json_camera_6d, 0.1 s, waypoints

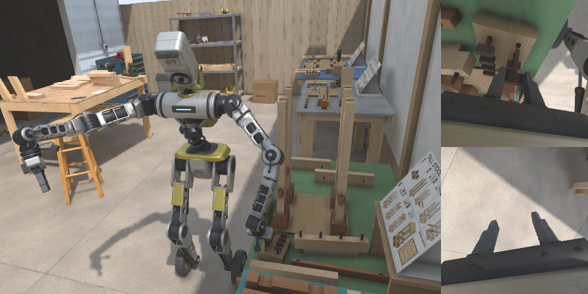R -654 156 1175, 33 94 8, 40 -6 -92, 59. L 207 427 1469, 32 53 79, -89 -13 44, 31. Base. Camera 1107, -7 -91 -40
{"right": {"position": [-0.654, 0.156, 1.175], "rotation": [0.856, -0.335, 0.394, 0.397, -0.064, -0.916], "gripper": 0.059}, "left": {"position": [0.207, 0.427, 1.469], "rotation": [-0.332, 0.839, -0.430, -0.888, -0.125, 0.442], "gripper": 0.031}, "base": [0.000, 0.000, 0.000]}

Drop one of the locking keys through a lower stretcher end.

{"right": {"position": [-0.654, 0.155, 1.175], "rotation": [0.856, -0.336, 0.394, 0.397, -0.063, -0.916], "gripper": 0.059}, "left": {"position": [0.201, 0.424, 1.463], "rotation": [-0.331, 0.837, -0.436, -0.890, -0.124, 0.438], "gripper": 0.000}, "base": [0.000, 0.000, 0.000]}
